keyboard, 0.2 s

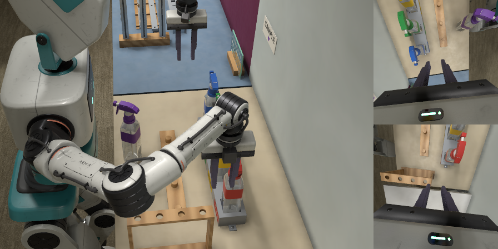R 112 914 753, 0 100 0, 100 0 10, 36. L 13 883 1288, 0 100 0, -99 0 -10, 36. Base. Camera 1241, 1 68 73, 100 -2 0

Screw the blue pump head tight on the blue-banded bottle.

esc
